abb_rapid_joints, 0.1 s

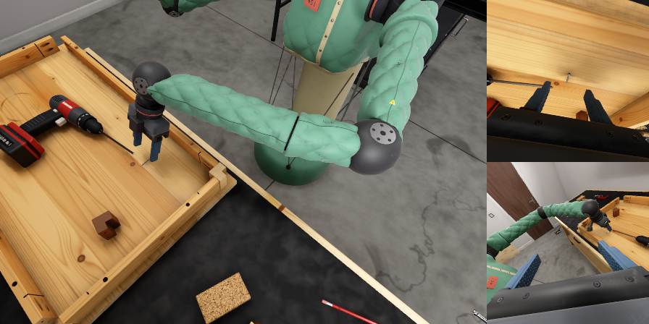R joints 32 53 13 127 -65 82 -4, 565 -337 369, 29 89 -36, 91 -38 -18, 110. L joints 86 20 -86 91 -117 84 -109, 884 -71 75, 41 0 -91, 1 100 0, 64. Torso joints 591. Camera 1017 389 689, -40 -32 -86, -67 74 3
T_ROB_R: MoveAbsJ [32.5,52.7,12.6,127.2,-64.7,81.6,-3.6], vmax, fine, tool0;
T_ROB_R: g_MoveTo 110.0;
T_ROB_L: MoveAbsJ [86.4,20.1,-86.0,91.1,-116.6,84.4,-109.1], vmax, fine, tool0;
T_ROB_L: g_MoveTo 64.1;
Set_torso [591.0];

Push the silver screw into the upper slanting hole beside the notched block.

T_ROB_L: MoveAbsJ [86.4,19.9,-86.1,90.9,-117.0,84.1,-109.1], vmax, fine, tool0;
